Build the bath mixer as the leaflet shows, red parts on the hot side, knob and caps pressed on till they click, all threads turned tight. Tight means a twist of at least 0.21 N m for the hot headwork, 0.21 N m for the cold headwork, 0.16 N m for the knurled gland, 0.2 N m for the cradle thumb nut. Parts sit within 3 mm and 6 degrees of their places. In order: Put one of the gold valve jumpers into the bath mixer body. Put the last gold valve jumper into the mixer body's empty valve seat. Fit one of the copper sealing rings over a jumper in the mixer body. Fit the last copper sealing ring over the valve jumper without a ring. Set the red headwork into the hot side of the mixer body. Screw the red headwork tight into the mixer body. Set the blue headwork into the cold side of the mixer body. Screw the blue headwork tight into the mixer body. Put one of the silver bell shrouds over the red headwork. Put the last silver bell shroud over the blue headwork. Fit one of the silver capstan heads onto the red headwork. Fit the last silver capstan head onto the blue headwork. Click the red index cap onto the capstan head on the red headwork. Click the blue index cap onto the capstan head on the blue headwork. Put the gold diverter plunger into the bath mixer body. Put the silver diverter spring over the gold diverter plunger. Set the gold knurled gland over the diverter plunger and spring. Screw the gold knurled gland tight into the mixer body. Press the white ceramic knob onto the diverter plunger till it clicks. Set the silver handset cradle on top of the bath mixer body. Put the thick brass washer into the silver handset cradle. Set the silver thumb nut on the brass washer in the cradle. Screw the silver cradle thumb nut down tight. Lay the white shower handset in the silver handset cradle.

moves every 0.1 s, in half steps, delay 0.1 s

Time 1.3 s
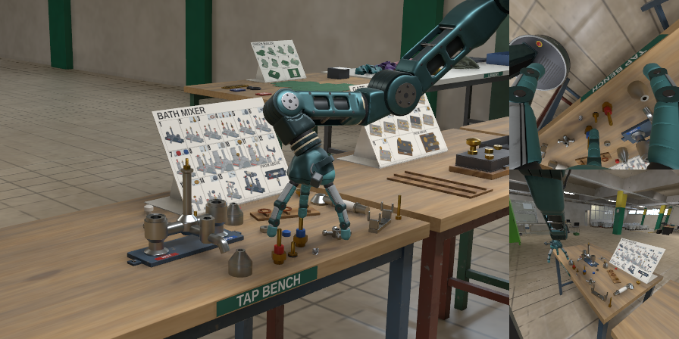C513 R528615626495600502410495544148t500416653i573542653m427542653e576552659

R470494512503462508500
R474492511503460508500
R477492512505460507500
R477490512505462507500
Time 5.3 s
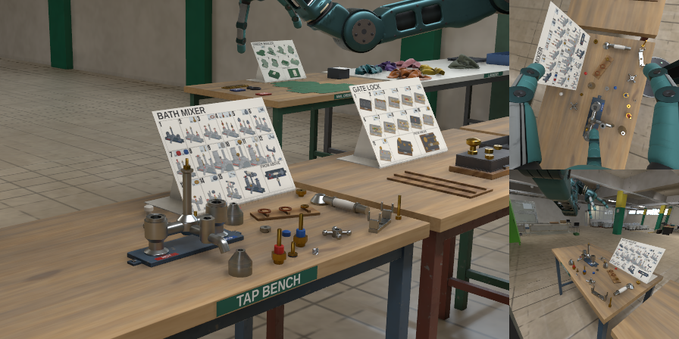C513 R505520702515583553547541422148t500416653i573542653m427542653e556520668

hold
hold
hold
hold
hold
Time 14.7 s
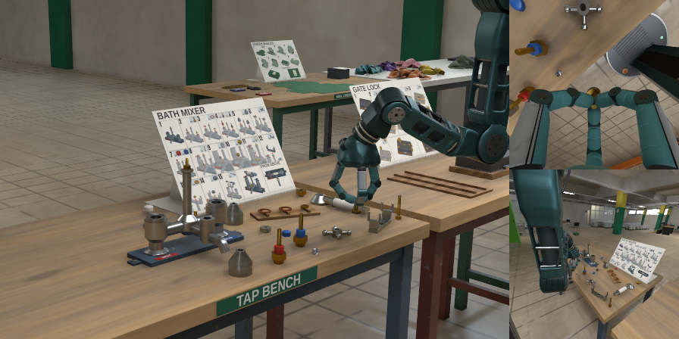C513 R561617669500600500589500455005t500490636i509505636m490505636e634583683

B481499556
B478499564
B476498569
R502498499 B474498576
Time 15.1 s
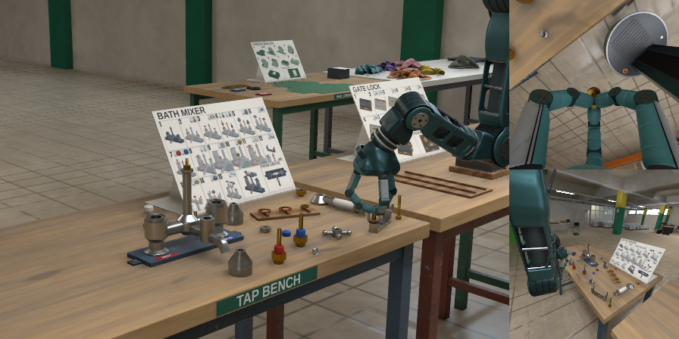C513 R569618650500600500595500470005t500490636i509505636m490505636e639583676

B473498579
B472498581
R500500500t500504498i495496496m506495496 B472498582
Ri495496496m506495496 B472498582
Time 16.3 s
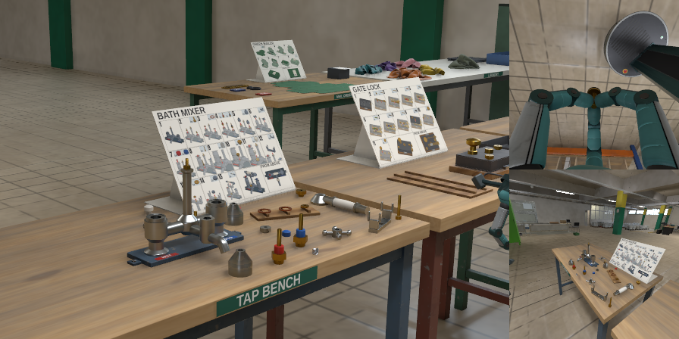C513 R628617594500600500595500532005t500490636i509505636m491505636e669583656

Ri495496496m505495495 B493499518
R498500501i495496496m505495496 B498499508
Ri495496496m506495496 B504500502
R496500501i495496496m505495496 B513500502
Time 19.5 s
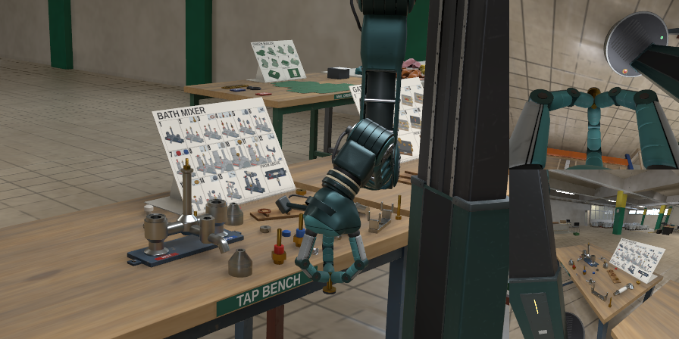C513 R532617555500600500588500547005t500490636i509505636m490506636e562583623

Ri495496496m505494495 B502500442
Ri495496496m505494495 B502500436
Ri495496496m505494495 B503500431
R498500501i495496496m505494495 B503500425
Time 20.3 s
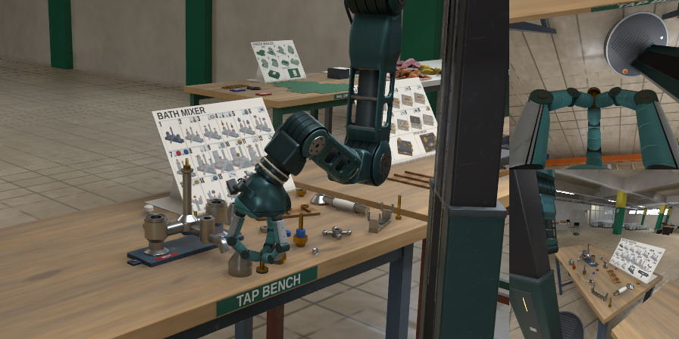C513 R503618580500600500600500510005t500490636i509505636m490506636e558583631

Rt500504497i495496496m505494495 B504500414
Ri495496496m505494495 B503500415
Ri495496496m505494495 B503500417
Ri495496496m505494495 B503500420
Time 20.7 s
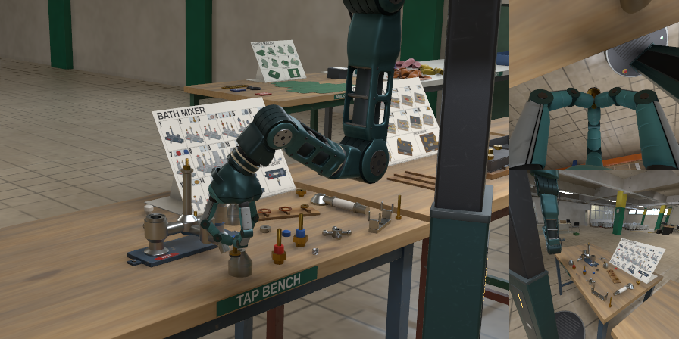C513 R492617600500600500599500485005t500490636i509505636m490506636e557583637

Ri495496496m505494495 B503500424
Ri495496496m505494495 B503500429
Ri495496496m505494495 B503500434
Ri496496496m505494495 B502500441
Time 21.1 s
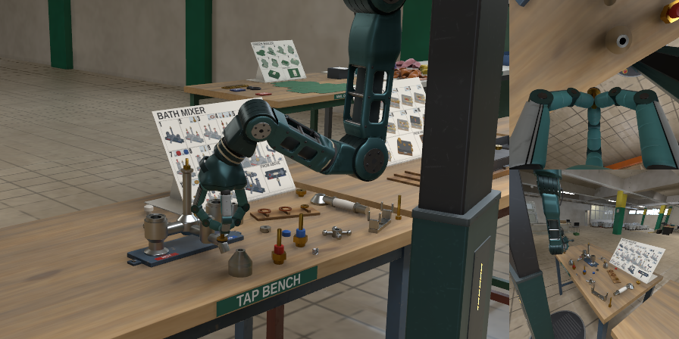C513 R486617621500600500593500463004t500490636i509505636m490506636e557583642

Ri496496496m505494495 B502500447
Ri496496496m505494495 B502500456
Ri495496497m505494496 B502500464
Ri495496497m505494496 B501500472
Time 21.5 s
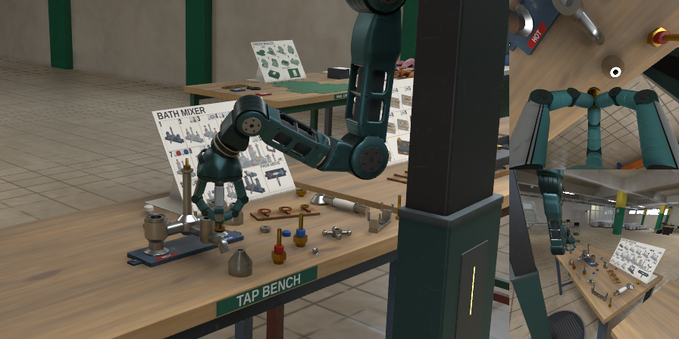C513 R484617636500600500586500449005t500490635i509505636m491505636e558583645

Ri495496497m505494496 B501500481
R501500497i495496496m505494495 B500500490
Ri495496496m505494495
Ri495496496m505494495
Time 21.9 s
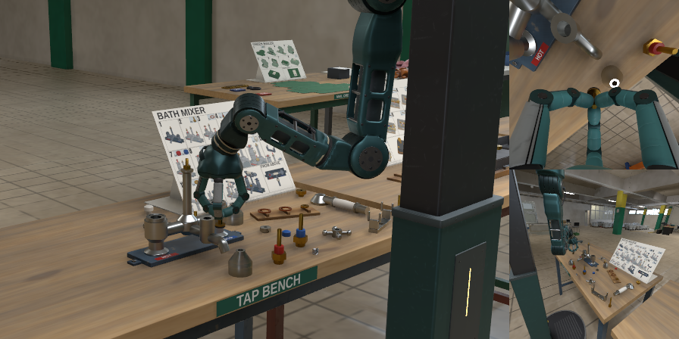C513 R484617642500600500583500444005t500490635i509505636m490506636e559583647

Ri496496496m505494495
Ri496496496m505494495
Ri496496496m505494495
Ri495496496m505494495
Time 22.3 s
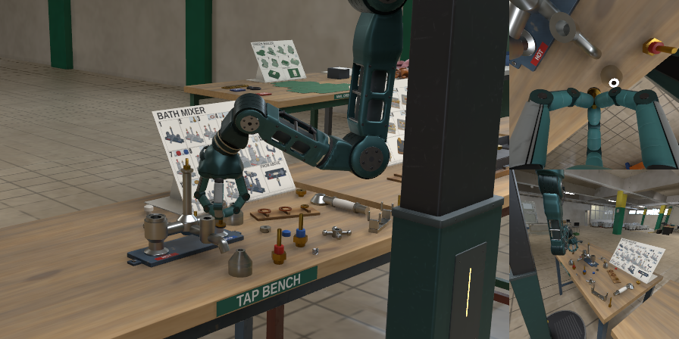C513 R485617641500600500583500444005t500490635i509505636m490505636e559583647

Ri495496497m505494496
Ri495496497m505494496
Ri495496497m505494496
Ri495496496m505494495
R497498503i496496496m505494495
R481490513501504502500t500504498i496496496m505494495
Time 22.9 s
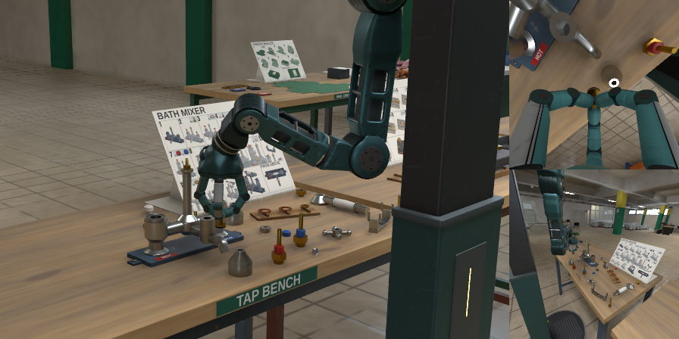C513 R485617641500600500583500444004t500490635i509505636m490506636e559583647

R462484524501510502500i496496496m505494495
R438484535500514500500i496496496m505494495
R420488545500514500500i496496496m505494495
R411494548502514499500i496496496m505494495
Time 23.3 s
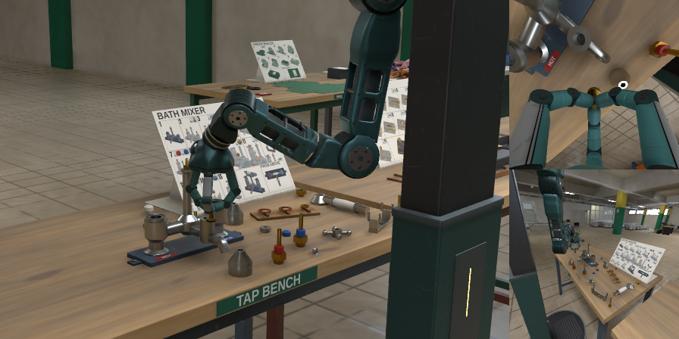C513 R477615646500600500579500439005t500490636i509505636m490505636e552582646

R411500548501514497500i496496496m505494495
R413504548500512500500i496496496m505494495
R419506547501510502500i496496496m505494495
R437508539501510502500i496496496m505494495
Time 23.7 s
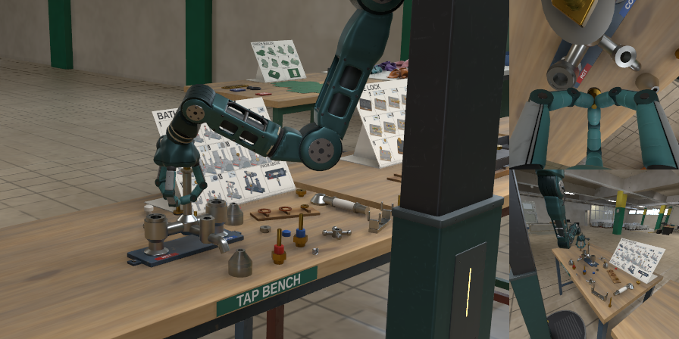C513 R459615656501600500573499432005t500490636i509505635m491505636e533578646

R455508529501508502500i496496497m505494496
R477506514i496496497m505494496
Ri496496497m505494496
Ri495496496m505494495
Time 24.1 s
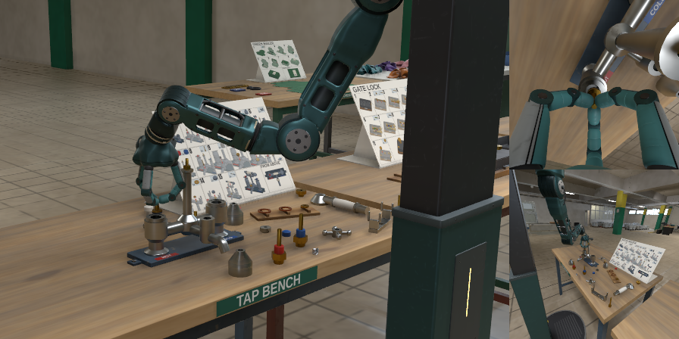C513 R448616662501600500569499428005t500490636i509505636m491505636e524574648

Ri495496496m505494495
Ri496496496m505494495
Rt500504497i496496496m505494495
R497502499i496496496m505494495
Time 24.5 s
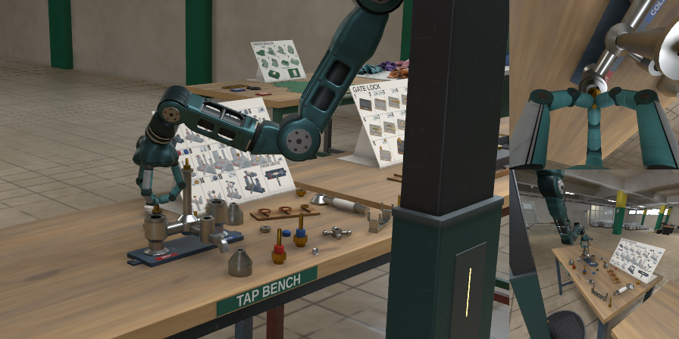C513 R449616662500600500569500428005t500490636i509505635m491505636e525575648

R497504497501500502500i496496496m505494495
R497506499i496496497m505494496
R500508500i496496497m505494496
R500510500i496496497m505494496
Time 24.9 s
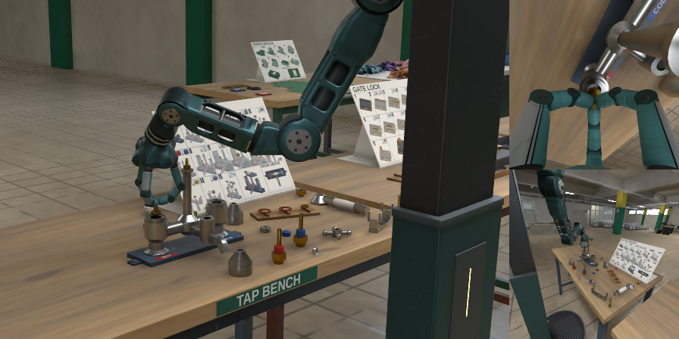C513 R448617662499600500569501428005t500490635i509505635m491505636e525575648

R500510500i496496497m505494496
R500506500i496496497m505494495
Ri496496497m505494495
Ri496496497m505494495
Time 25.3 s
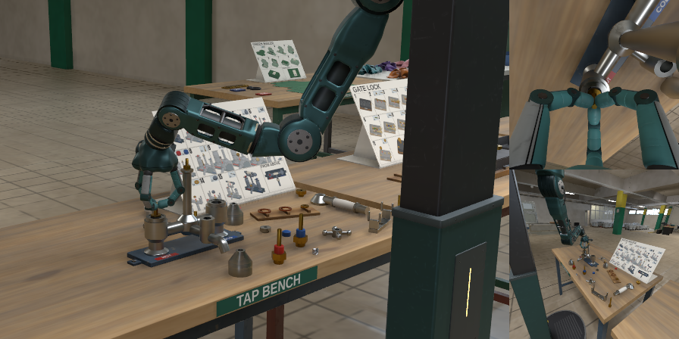C513 R448619662500600500569501428005t500490635i509505635m491505636e525575648

Ri496496497m505494496
Ri496496497m505494496
R500506500i496496497m505494496
R500514500i496496497m505494495
R502518499i496496497m505494495
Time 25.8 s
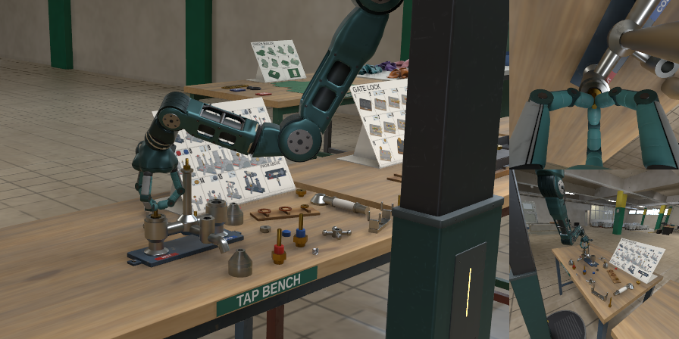C513 R448620662499600500569501428005t500490635i509505636m491505636e525575648

R502518499i496496497m505494495
R500514500i496496497m505494495
Ri496496497m505494495
Ri496496497m505494495
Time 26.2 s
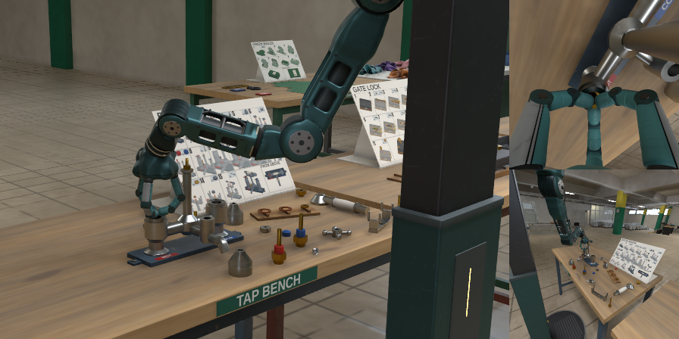C513 R448623662500600500569501428005t500490635i509505636m491505636e526575648

Ri496496497m505494495
Rt500504498i496496497m505494496
Rt500502499i498498499m502497498
Rt500499500i500500501m501500500
Ri501501500m499500500
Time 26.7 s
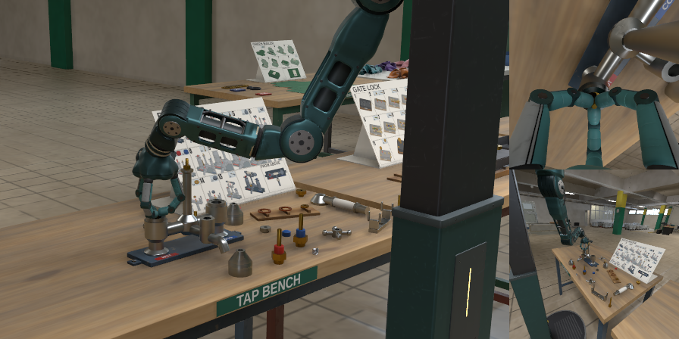C513 R448623662499600500569501428005t500490636i509505636m490506636e526575648

Rt500498500m499501500
Rt500498499i502501499m498501499
Rt500497499i503502499m497502499
Rt500493500i507504500m494504500
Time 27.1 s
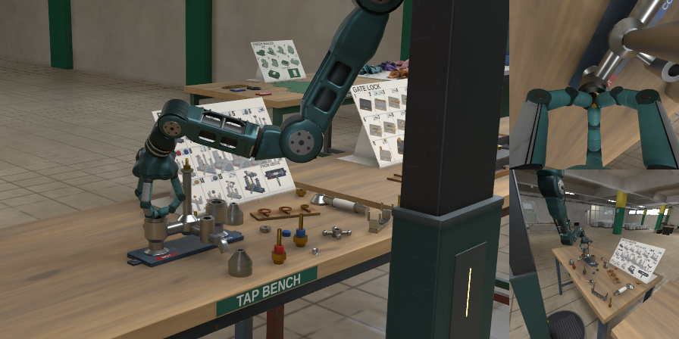C513 R448623662499600500569501428009t500487636i511506636m489507636e526575648

Rt500493501
hold
Ri502501501
hold
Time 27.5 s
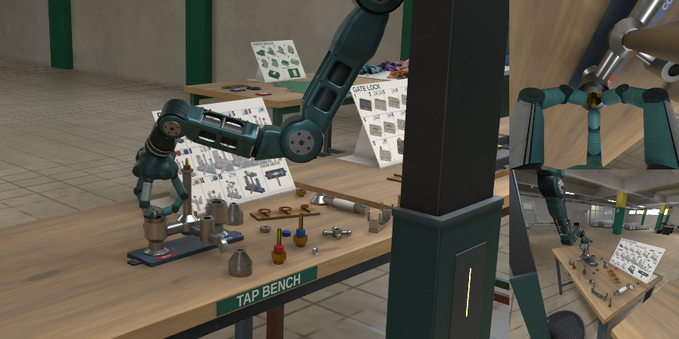C513 R448623662499600500569501428024t500480636i517510636m483510636e526575648

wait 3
R498488501500502500500
R497470503
R481458513496510501500
R459458529495518504500
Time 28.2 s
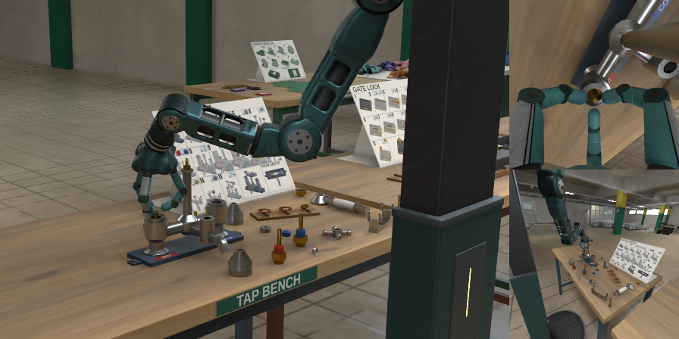C513 R447619662499600500568501427024t500480636i518510637m483510636e525575648

R448470550494526506500
R453488572496530508500
R472510588498532505500
R496524597500532500500
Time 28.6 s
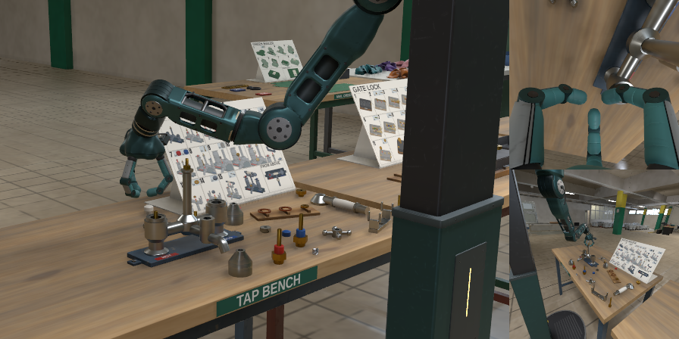C513 R438615674495600497553500415024t500480636i518510637m483510636e516569652

R517534596499532498500
R529538594501532497500
R538540590501532496500
R544540588502530495500
